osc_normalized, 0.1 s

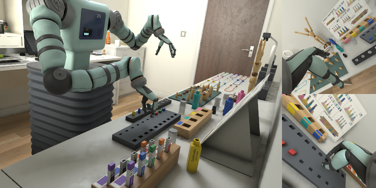R 459 -112 74, 1 0 -100, 98 -19 1, 9, tips 13 25 104, 13 55 106, 5 37 62. L 359 331 266, 0 0 -100, -100 0 0, 81, tips 13 10 103, 18 -89 104, 3 -90 105. Base. Camera 722 -863 396, -36 89 -29, 91 40 10

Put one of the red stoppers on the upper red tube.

[-0.017, 0.139, -0.017, 0.000, 0.000, 0.000, 0.79, 0.000, 0.000, 0.000, 0.000, 0.000, 0.000, 0.000, 0.000, 0.000, 0.000, 0.002, -0.001, 0.000, 0.000, 0.000, -1.00, 0.000, 0.000, 0.000, 0.000, 0.000, 0.000, 0.000, 0.000, 0.000, 0.000, 0.000, 0.000]
